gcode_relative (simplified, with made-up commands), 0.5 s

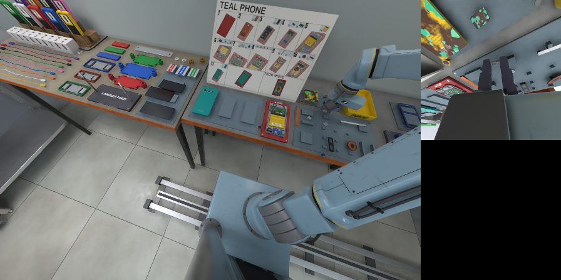R 516 -130 853, 0 0 -100, -31 -95 0, 15. Base. Camera 0 204 1309, 44 14 -89, 31 -95 0

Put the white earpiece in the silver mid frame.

G91 G1 X-12.2 Y90.7 Z19.8 A-0.1 B-0.2 C8.1 S0.0
